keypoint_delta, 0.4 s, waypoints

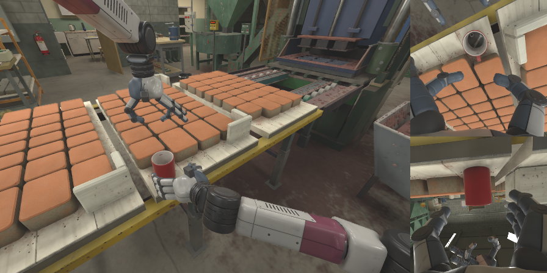R -95 408 382, -55 37 75, -81 0 -59, 103, tips 0 -61 145, 23 59 147, 0 60 147, -23 60 147. L -167 272 480, -1 100 0, -98 0 -17, 48, tips 0 34 129, 23 -102 129, 0 -32 131, -23 -103 129. Camera 1284, 0 57 82, 100 0 0

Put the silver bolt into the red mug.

R504498495504500503497500497t500500500i500500500m500500500r500500500 L500500500504500500495500499t500500500i500500500m500500500r500500500
